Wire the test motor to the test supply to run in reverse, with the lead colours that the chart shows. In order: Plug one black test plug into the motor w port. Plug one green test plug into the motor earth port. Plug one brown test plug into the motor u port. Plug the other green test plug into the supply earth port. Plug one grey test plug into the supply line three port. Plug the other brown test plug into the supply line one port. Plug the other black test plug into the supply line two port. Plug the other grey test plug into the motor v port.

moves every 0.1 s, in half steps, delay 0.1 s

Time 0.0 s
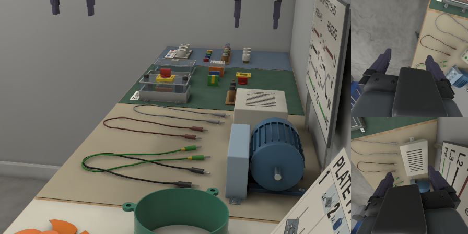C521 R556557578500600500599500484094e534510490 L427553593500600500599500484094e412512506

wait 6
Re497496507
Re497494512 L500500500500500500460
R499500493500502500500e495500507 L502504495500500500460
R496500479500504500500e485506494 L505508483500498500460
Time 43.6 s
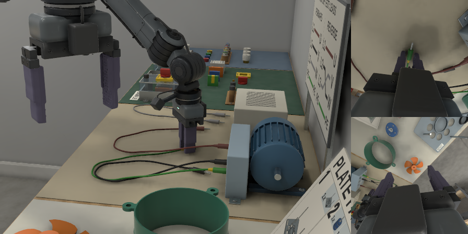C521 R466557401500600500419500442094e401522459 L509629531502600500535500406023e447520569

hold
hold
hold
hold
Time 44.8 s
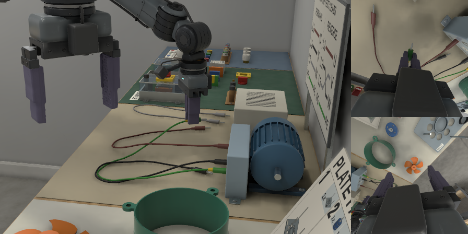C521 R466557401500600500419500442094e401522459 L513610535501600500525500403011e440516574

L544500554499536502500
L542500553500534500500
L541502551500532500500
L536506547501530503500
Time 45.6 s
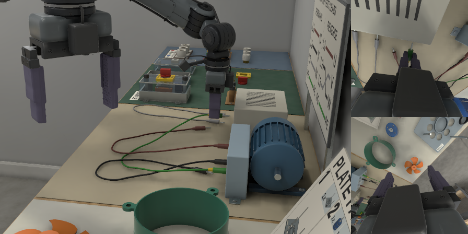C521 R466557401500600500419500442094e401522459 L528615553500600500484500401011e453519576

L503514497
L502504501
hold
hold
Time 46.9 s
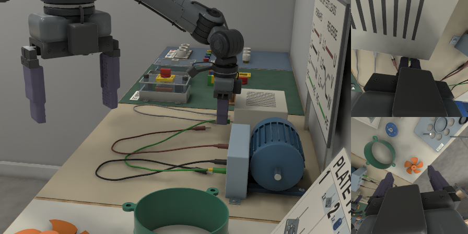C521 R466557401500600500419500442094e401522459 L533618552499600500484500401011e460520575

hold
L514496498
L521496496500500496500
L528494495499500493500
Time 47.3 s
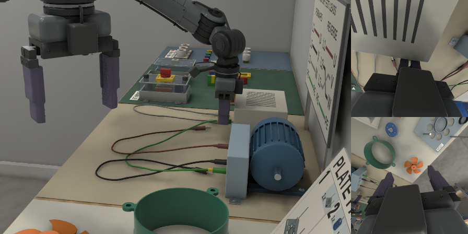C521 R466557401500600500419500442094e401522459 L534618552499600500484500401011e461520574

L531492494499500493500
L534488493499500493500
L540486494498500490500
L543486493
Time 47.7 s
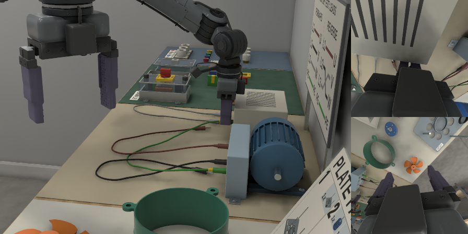C521 R465557401500600500419500442094e401522459 L535618552500600500484500401011e463520574

L538486493
L524490495499500493500
L509496500499500497500
L500500500
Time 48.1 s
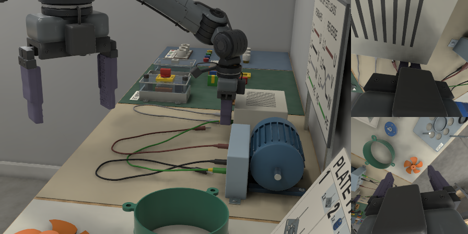C521 R465557401500600500419500442094e401522459 L535618552500600500484500401011e463520574

L494502499500500500500
L493502501
hold
hold
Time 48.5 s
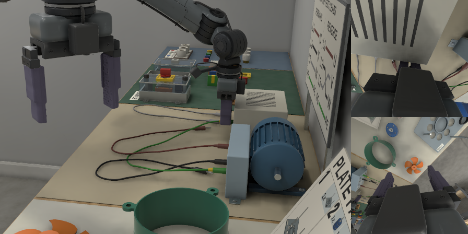C521 R466557401500600500419500442094e401522459 L535618552500600500484500401011e462520575

R497498501 L497500501500500500500
hold
R500500500 L497500501
hold
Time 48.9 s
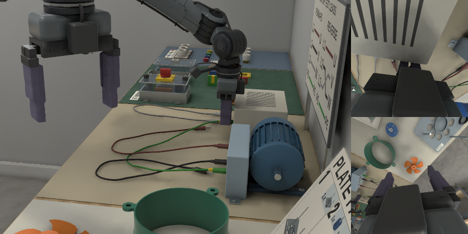C521 R466557401500600500419500442094e401522460 L535618552500600500484500401011e462520575

R500500500 L500500500
hold
hold
hold
L500500500500500500512
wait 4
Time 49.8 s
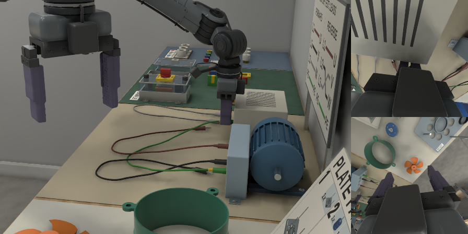C521 R466557401500600500419500442094e401522459 L535618552500600500484500401013e462520575

hold
hold
L497492501
L495482502
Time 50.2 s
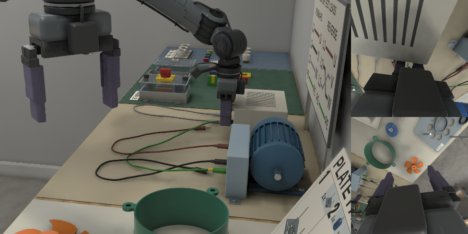C521 R466557401500600500419500442094e401522459 L535618552500600500484500401023e462520575

L492470514500502500500
L491462535500508500500
L490470563500514500500
L484488587500518500500
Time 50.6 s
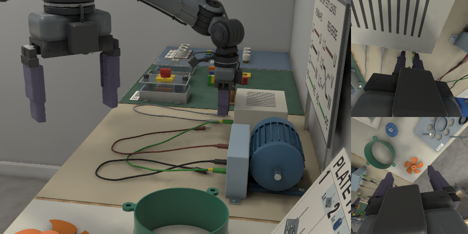C521 R466557401500600500419500442094e401522459 L534611557501600500480500402023e457520576

L483500593498518499500
L484504587499518497500
L489502565501514498500
L494502543500510500500
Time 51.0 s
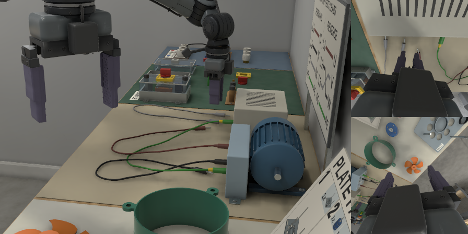C521 R466557401500600500419500442094e401522459 L530611577502600499467500406023e454516584

L497502523
hold
hold
hold
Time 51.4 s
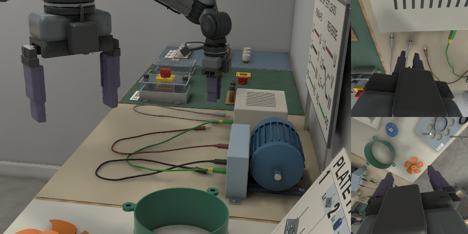C521 R466557401500600500419500442094e401522459 L529611581502600499464500407023e454515587

hold
L500510500
L500522500
L500540500
L501552498
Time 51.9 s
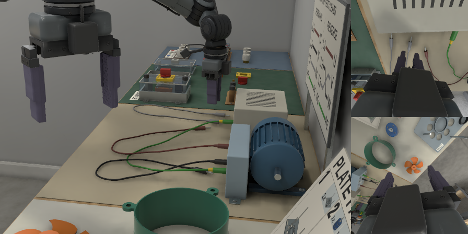C521 R466557401500600500419500442094e401522459 L529614581501600499464500407023e455515588

L500556500
L498552499
L500540500
L499526502501500498500
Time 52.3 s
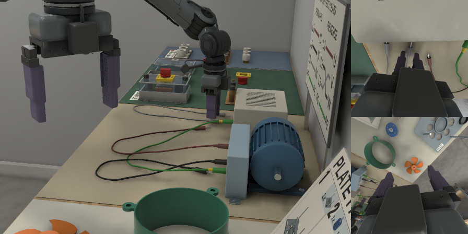C521 R466557401500600500419500442094e401522459 L529626581501600499464500407023e460516587

L501512503
hold
hold
L498500499500500500477
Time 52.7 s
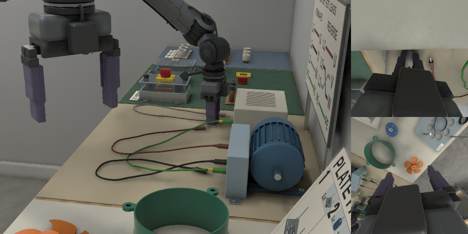C521 R466557401500600500419500442094e401522459 L529629581502600499464500407023e462516586

L498500499
hold
hold
hold
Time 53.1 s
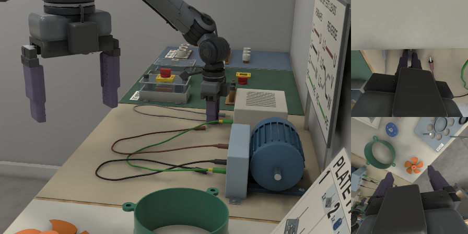C521 R466557401500600500419500442094e401522459 L529629581502600499464500407012e462516586

hold
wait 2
L500488500
L501474498
L500452500
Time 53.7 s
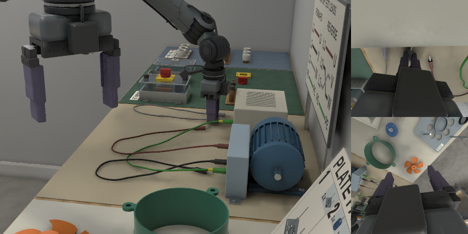C521 R466557401500600500419500442094e401522459 L529627581502600499464500407011e461516587

L502434496500498500500
L501428478499492502500
L500432454501484503500
L500460435501478503500
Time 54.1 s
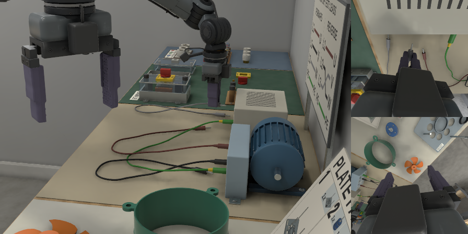C521 R466557401500600500419500442094e401522459 L529613578502600499468500405011e455515587

L501494428500474504500
L505522443499480502500
L510536467500490500500
L509536489500496500500
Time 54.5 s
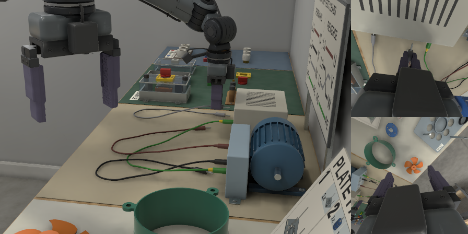C521 R466557401500600500419500442094e401522459 L530612565500600500482500402011e453518578

L508528497500498500500
L502514501
L500504500
hold
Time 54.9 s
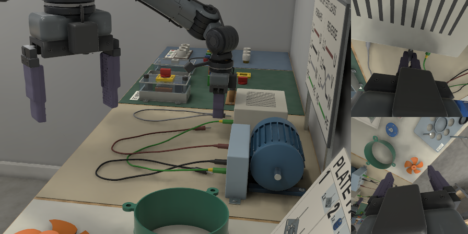C521 R466557401500600500419500442094e401522459 L531618564500600500484500401011e457519578

hold
hold
L504500500
L510500498
L516498498
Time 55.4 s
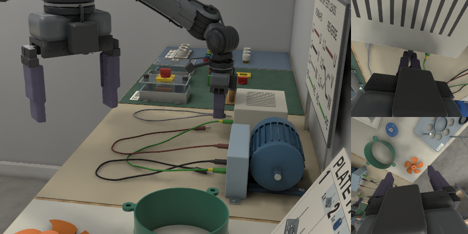C521 R466557401500600500419500442094e401522459 L532618564500600500484500401011e458519578

L517498496
L519498497
L521498496
L524496495499500497500
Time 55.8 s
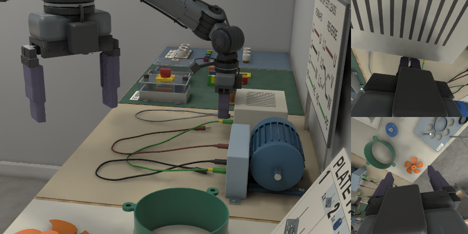C521 R466557401500600500419500442094e401522459 L535618563499600500484500401011e461519577

L524496495500500496500
L526492496
L531490494499500493500
L535488496
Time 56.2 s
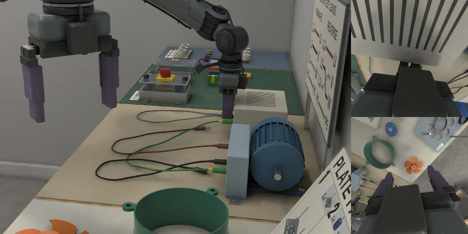C521 R466557401500600500419500442094e401522459 L538618563499600500484500401011e463520577

L540486494498500490500
L542486494
L540486494
L523490497499500493500
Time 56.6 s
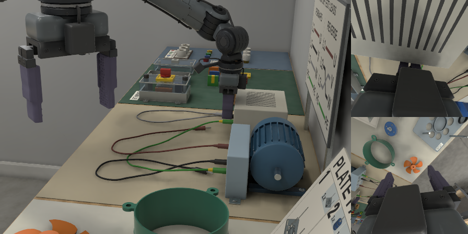C521 R465557401499600500419499442094e401522459 L538618563499600500484500401011e464520576

L509496500500500496500
L500498500499500497500
L493502501
L493502501500500500500
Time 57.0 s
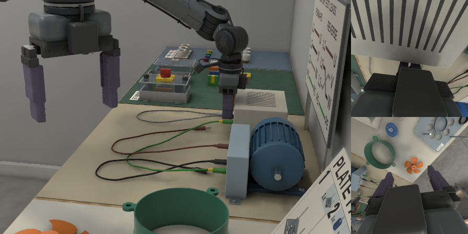C521 R466557401500600500419500442094e401522459 L538618563500600500484500401011e463519577

hold
hold
L493502501499500502512
hold
hold
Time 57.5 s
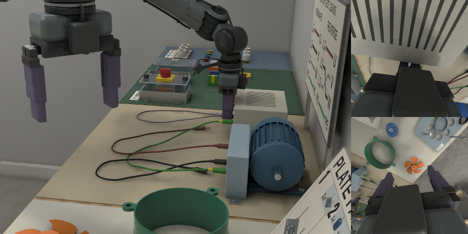C521 R466557401500600500419500442094e401522459 L538618563501600500484500401011e462519577

hold
hold
hold
L500494500
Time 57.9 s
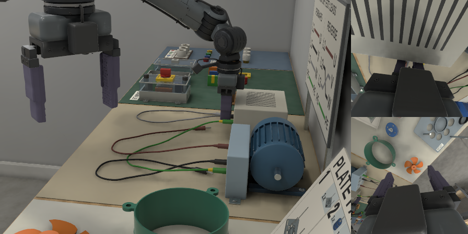C521 R466557401500600500419500442094e401522459 L537618563500600500484500401023e462519577

L500484500
L493472501500498500500
L481460503500492500500
L461466505501484498500
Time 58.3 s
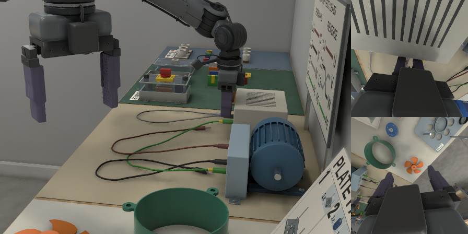C521 R466557401500600500419500442094e401522459 L537616563500600500484500401023e460519577

L441486509501476498500
L432500511501472498500
L439504510501474498500
L456504507500480500500
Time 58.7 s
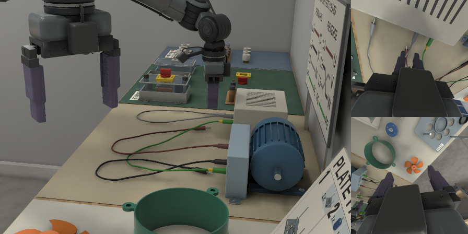C521 R466557401500600500419500442094e401522459 L527610565501600500499500400023e446518575

L470502504498488499500
L484500502501494498500
hold
L500500500500500500500
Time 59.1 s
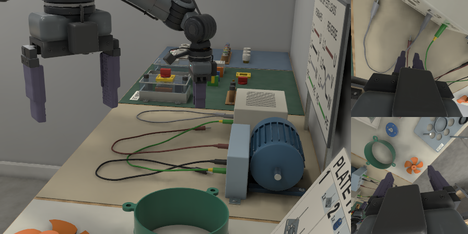C521 R466557401500600500419500442094e401522459 L517611566502600500512500401023e438516575

hold
hold
hold
hold
L494504489500498500500
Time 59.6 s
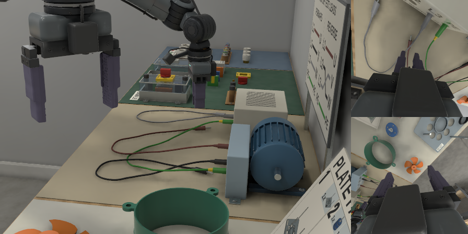C521 R466557401500600500419500442094e401522459 L517611566502600500512500401023e438515575

L489510475
L485526469
L486542472500498500500
L491552485
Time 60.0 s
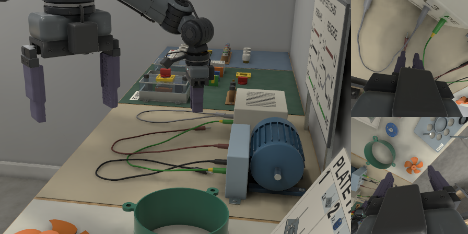C521 R466557401500600500419500442094e401522459 L515614561502600500513500401023e438515576

L499554497
L500538515
L501518527
L504512530
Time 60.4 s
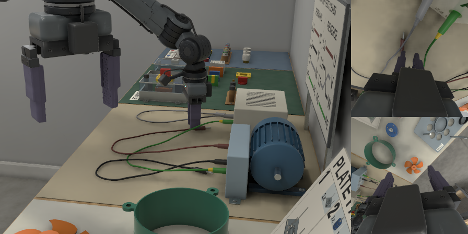C521 R466557401500600500419500442094e401522459 L514624561502600500514500401023e443516576

L509514524
L513518515
L515518506
L510510502
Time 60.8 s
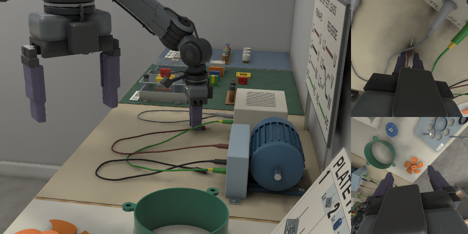C521 R466557401500600500419500442094e401522459 L516628566502600500514500401023e446517577

hold
L500500500
L500500500500500500477
hold
L500500500
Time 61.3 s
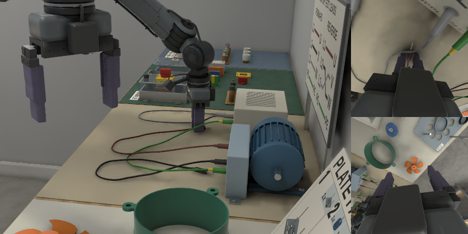C521 R466557401500600500419500442094e401522459 L517629566502600500514500401023e448518577

hold
hold
hold
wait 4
L501502498
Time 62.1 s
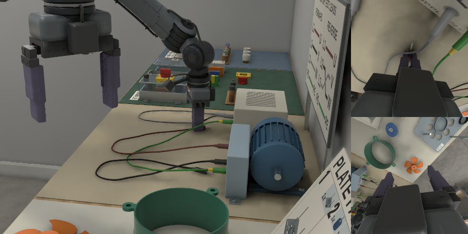C521 R466557401500600500419500442094e401522459 L517629566502600501514500401011e448518577

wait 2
L491502490
L483498479
L477484472
L477464472
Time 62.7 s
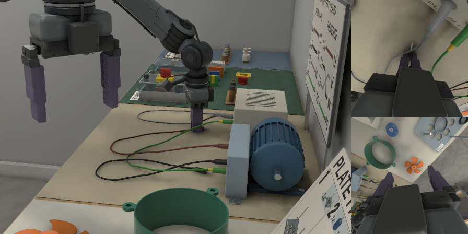C521 R466557401500600500419500442094e401522459 L516629565502600500514500401011e446517576

L484438482
L496420498499504502500
L522430529499512502500
L545452557499518502500e523506503
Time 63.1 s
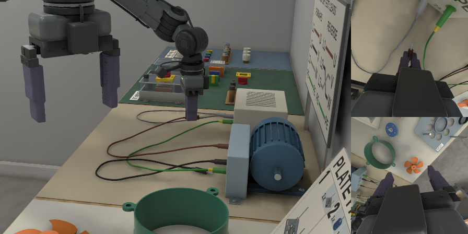C521 R466557401500600500419500442094e401522459 L512616560502600500513500401011e437515576

L557476573499522502500
L562494578499524502500
L561502575501524503500
L556506566501522503500
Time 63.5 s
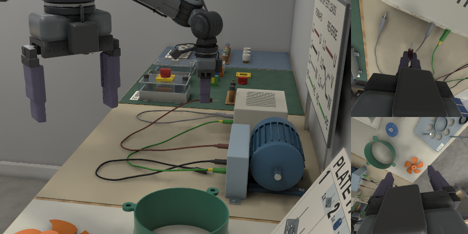C521 R466557401500600500419500442094e401522459 L523610575501600499497499400011e446517578

L542520545500516500500
L526534525500508500500
L515536511
L510528502
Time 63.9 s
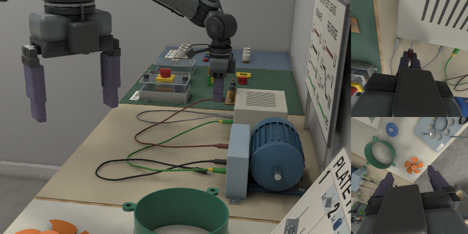C521 R466557401500600500419500442094e401522459 L533614585499600499484499401011e459517584

L503516499
hold
hold
hold
hold
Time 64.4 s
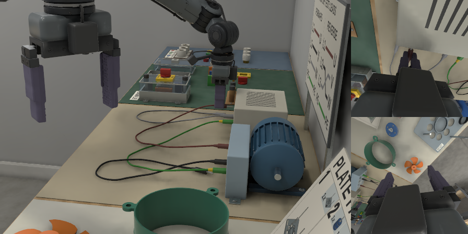C521 R466557401500600500419500442094e401522459 L534618586500600500484500401011e462517585

L505500498
L512498497
L517498496
L516498498
L516498498
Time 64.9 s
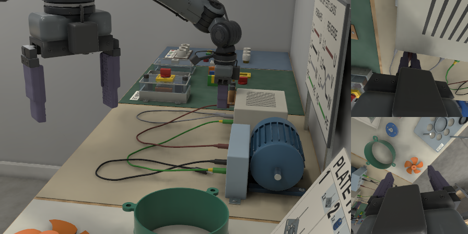C521 R466557401500600500419500442094e401522459 L536618585500600500484500401011e464517584

L521498498501500498500
L526496496
L528496495500500496500
L530494496499500493500
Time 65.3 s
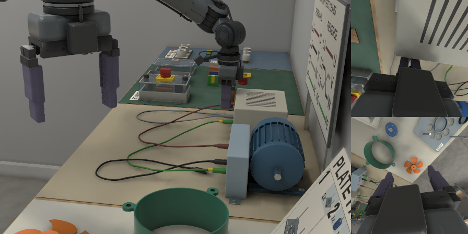C521 R466557401500600500419500442094e401522459 L539618585499600500484500401011e467517584

L536492494
L543488493498500490500
L547486492
L543486493
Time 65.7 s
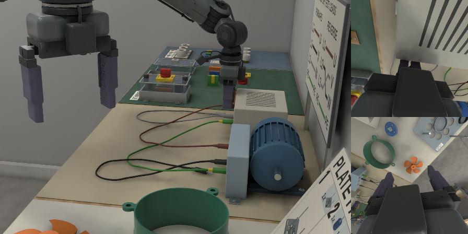C521 R465557401500600500419500442094e401522459 L540618585500600500484500401011e468517583

L538486493
L523490497499498493500
L509496500500500496500
L500500500499500497500
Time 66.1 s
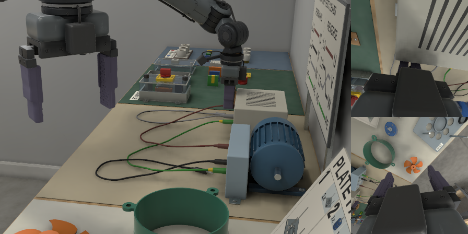C521 R465557401500600500419500442094e401522459 L541618584499600500484500401011e468517583

L494502499
L493502501500500500500
hold
hold
